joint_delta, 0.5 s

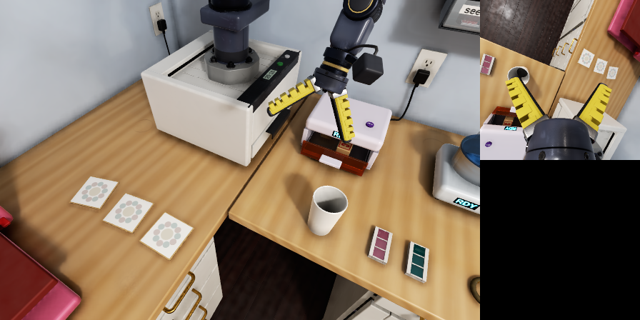R joints 43 14 -16 25 -12 10 -119, 332 -319 336, -10 -49 -87, -92 -30 27, 85. Camera 399 -650 605, -34 59 -73, 87 50 0

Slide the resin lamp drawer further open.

R401512515536572437599493
